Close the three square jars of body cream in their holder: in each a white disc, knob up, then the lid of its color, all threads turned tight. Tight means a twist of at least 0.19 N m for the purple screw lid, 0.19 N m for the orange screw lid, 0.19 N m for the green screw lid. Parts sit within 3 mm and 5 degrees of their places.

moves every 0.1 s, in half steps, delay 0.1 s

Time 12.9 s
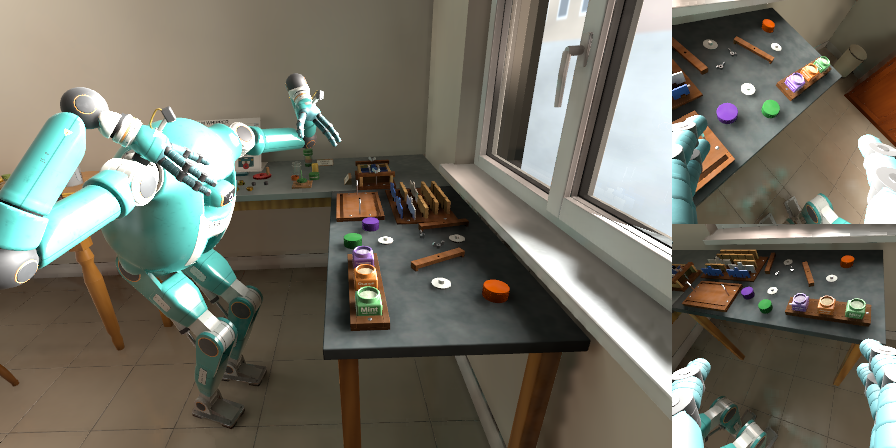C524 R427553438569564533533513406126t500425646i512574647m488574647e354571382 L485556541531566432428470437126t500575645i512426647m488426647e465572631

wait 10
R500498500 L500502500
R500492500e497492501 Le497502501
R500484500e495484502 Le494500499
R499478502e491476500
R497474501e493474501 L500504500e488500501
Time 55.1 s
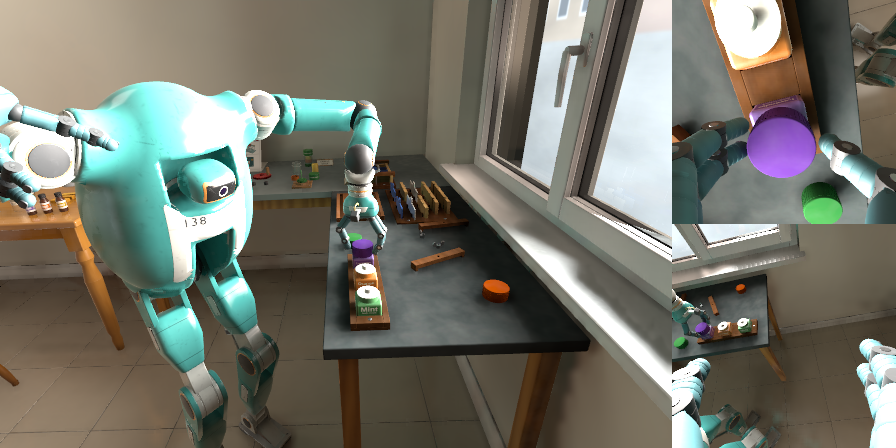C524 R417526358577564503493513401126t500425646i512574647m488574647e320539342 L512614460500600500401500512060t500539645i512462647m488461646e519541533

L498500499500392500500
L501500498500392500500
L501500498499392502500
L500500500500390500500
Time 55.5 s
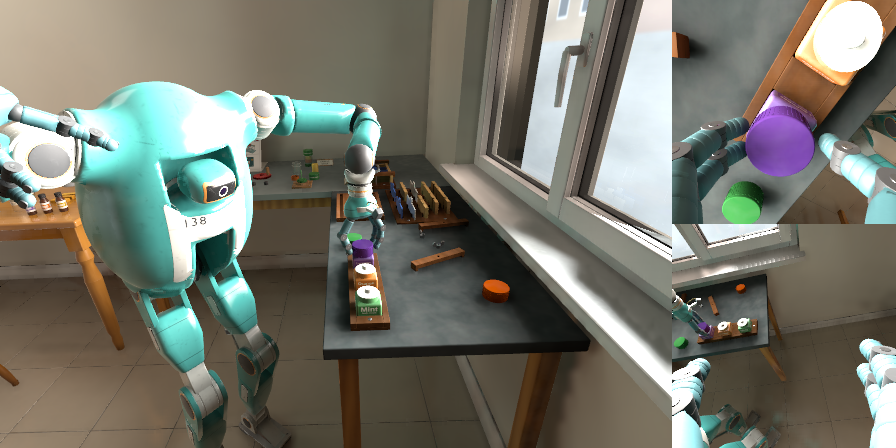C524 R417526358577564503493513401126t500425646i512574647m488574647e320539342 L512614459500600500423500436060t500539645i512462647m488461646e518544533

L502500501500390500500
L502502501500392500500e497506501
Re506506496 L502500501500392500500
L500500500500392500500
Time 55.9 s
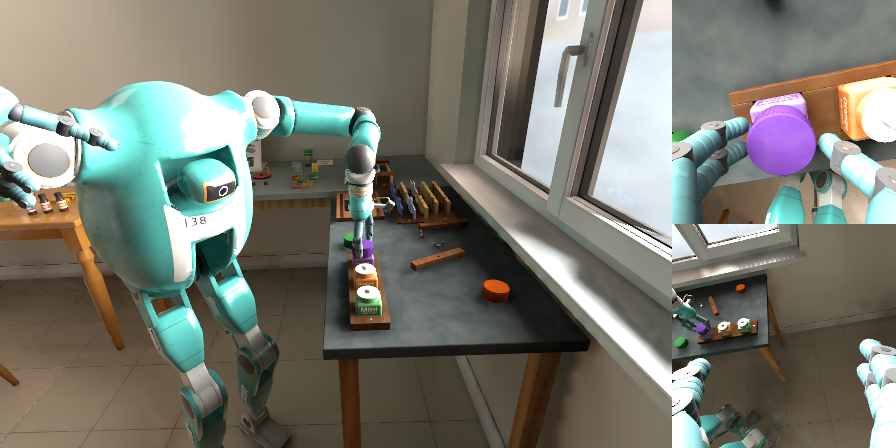C524 R417526358577564503493513401126t500425646i512574647m488574647e320539342 L513614459500600500494500400060t500539645i512462647m488461646e518546533

L500502500500392500500
L502500501498392499500
L500500500500392500500
L500500500500394500500
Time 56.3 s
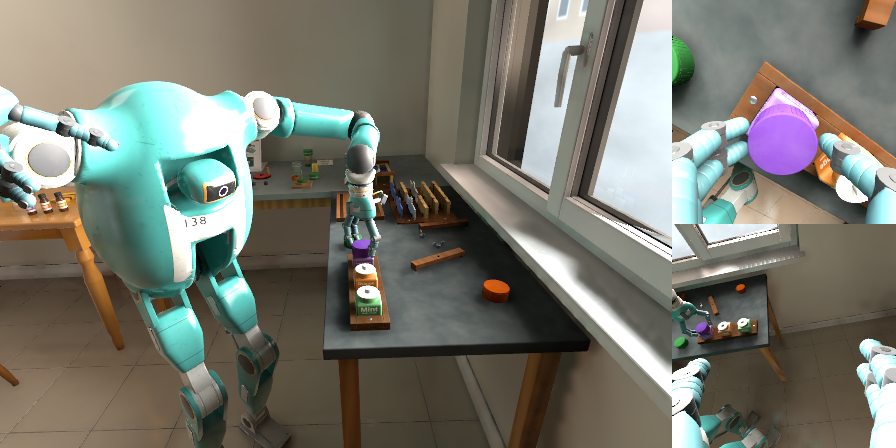C524 R417526358577564503493513401126t500425646i512574647m488574647e320540341 L512614459500600500575500434060t500539645i512462647m488461646e517549534

L502500501500406500500
L499500502500426500500
L500500500500458500500
L500500500500486500500
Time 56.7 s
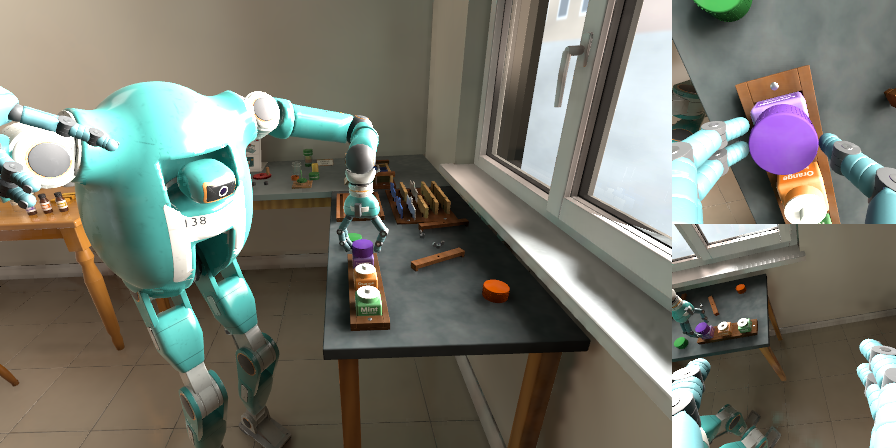C524 R417526358577564503493513401126t500425646i512574647m488574647e320540341 L513614460500600500596500474060t500539645i512462647m488461646e516552534

L500500500
hold
Lt500496500i500504500m500504500
Lt500488500i500512500m500512500
L500500500500506500500t500488500i500512500m500512500
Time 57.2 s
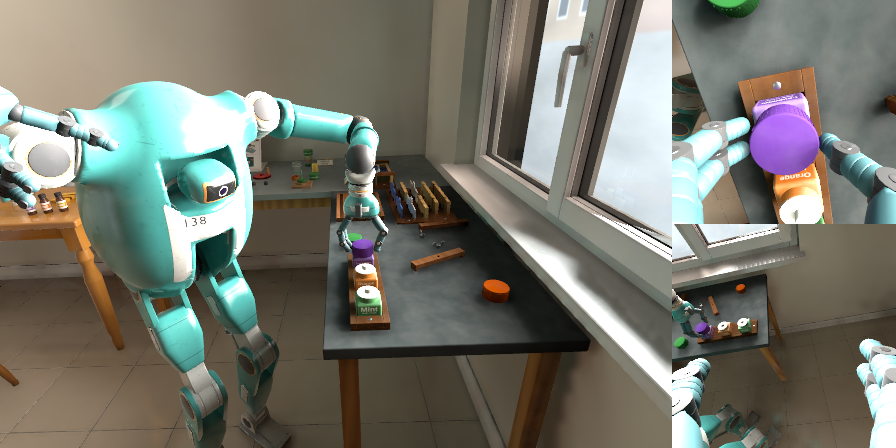C524 R417526358577564503493513401126t500425646i512574647m488574647e320540341 L512614460500600500596500474052t500535645i512466647m488465647e516552534

L500502500500530500500t500499500i500501500m500501500
L500504500500558500500t500490497i500506498m500505498
L500504500500582500500t500479494i500514496m500513497
L498502499500596500500t500474492i500519495m500517496
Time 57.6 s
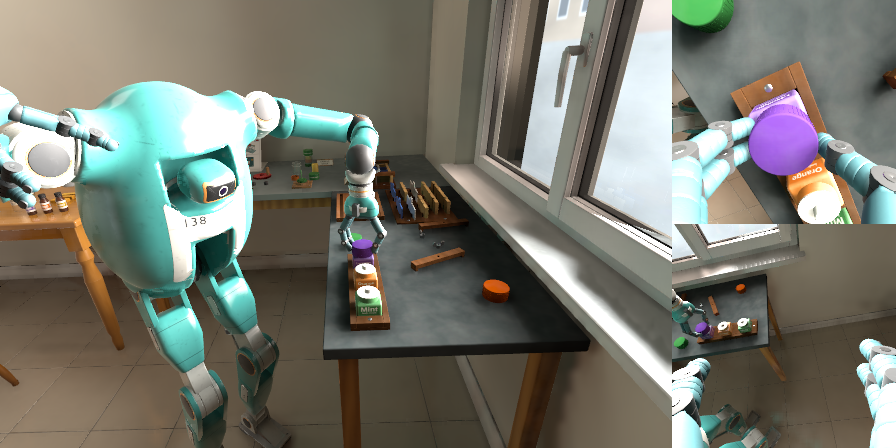C524 R417526358577564503493513401126t500425646i512574647m488574647e320540341 L513615460500600500579500439048t500533645i512468646m488468646e516550534

L498502499500602500500t500476492
L498502499500602500500t500473491i500522494m500520495
L498502499500600500500
L498500499500602500500t500474492
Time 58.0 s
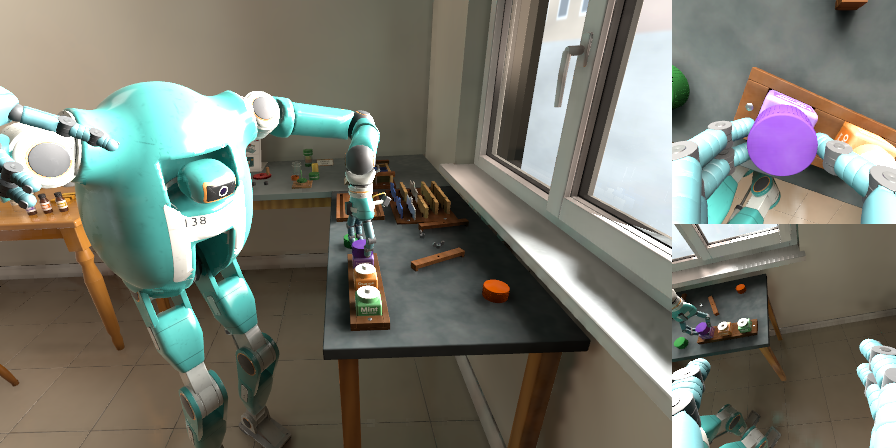C524 R417526358577564503493513401126t500425646i512574647m488574647e320540341 L512615459500600500515500401047t500532645i512468646m488468646e517547534

L498500499500602500500
L498502499500602500500
L498502499500602500500
L498500499500602500500
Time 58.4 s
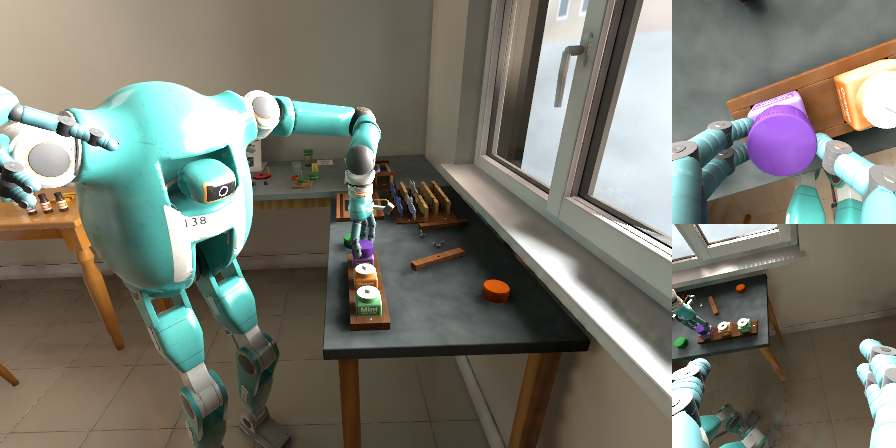C524 R417526358577564503493513401126t500425646i512574647m488574647e320540341 L512615460500600500443500418047t500532645i512468646m488468646e518545533

L499500497500602500500
L499502497500602500500
L498502499500602500500e504486495
L498502499500602500500
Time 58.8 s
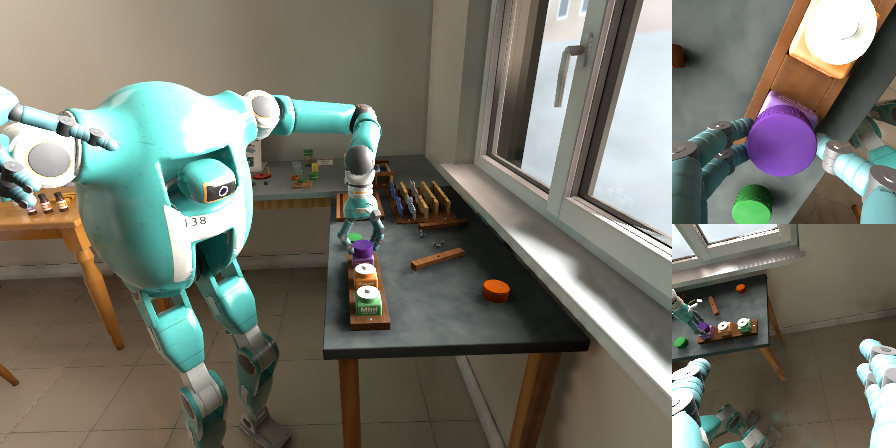C524 R417526358576564503493513401126t500425646i512574647m488574647e320540341 L512615460500600501401500490047t500532645i512468646m488468646e519542533

L498502499500602500500
L498502499499602502500
L499502497499602502500
L499502497500598500500
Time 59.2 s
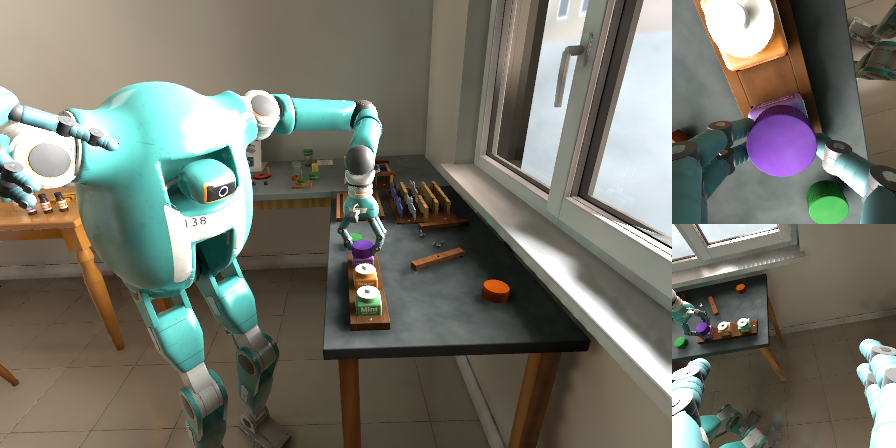C524 R417526358577564503493513401126t500425646i512574647m488574647e320540341 L512615460500600500415500553047t500532645i512468646m488468646e519540533

L499502497500586500500
L497500497500568500500
L497500497498540499500
L496502498498518499500
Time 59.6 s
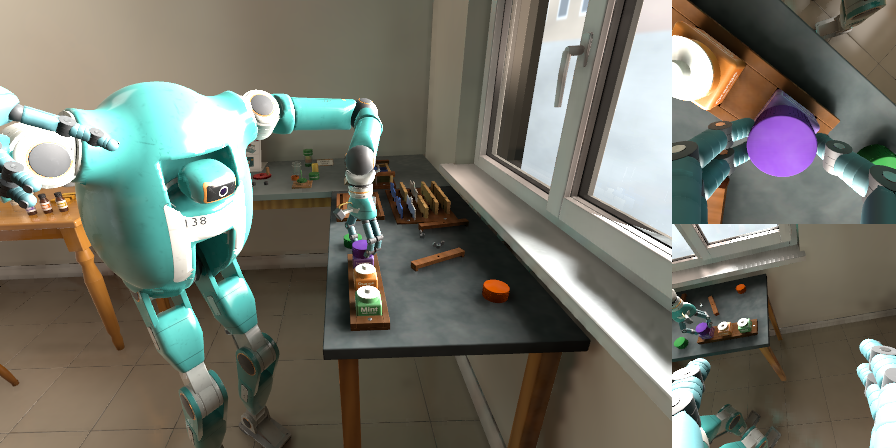C524 R417526358576564503493513401126t500425646i512574647m488574647e320540341 L512615460500600500449500586047t500532645i512468646m488468646e519539532

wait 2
Lt500480495i500516497m500517497
L501500498500502500500t500493499i500505499m500506499
Lt500501500i500499500m500499500
L500502500t500502500i500498500m500498500
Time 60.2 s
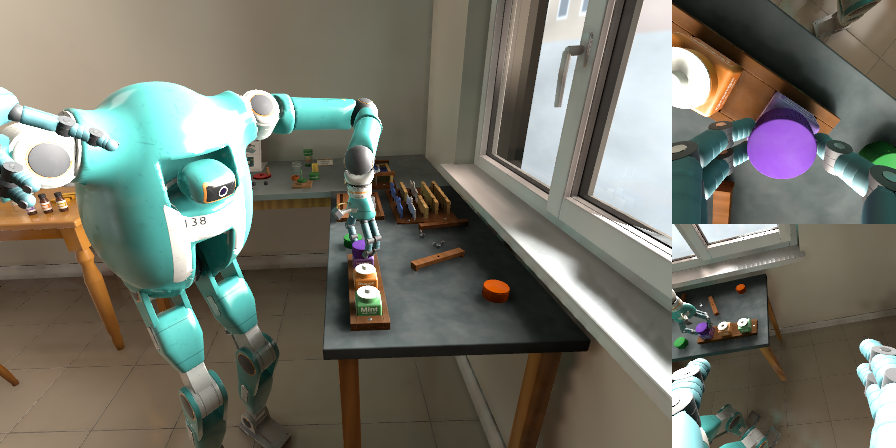C524 R417526358577564503493513401126t500425646i512574647m488574647e320540341 L512615460500600500450500587048t500533645i512468646m488467647e519539532

Lt500502500i500496500m500497500
L500496500500498500500t500503500i500495500m500496500
L501472503500494500500t500506500i500495500m500495500
L499448506500486500500t500505500i500496500
